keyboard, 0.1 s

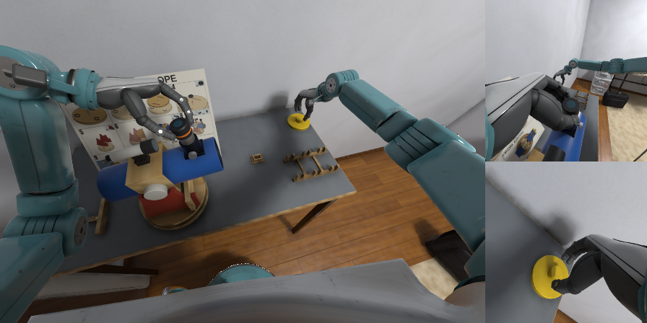R 248 493 574, 0 100 0, -26 0 96, 47, tips 15 16 124, 23 78 125, 7 78 125. L -128 251 253, 64 67 -38, -57 8 -82, 32, tips 15 -23 124, 24 -70 126, 7 -70 125. Base. Camera 549, 0 83 56, 100 0 0

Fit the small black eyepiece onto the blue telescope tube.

R> x1 L> d1 f3 x14
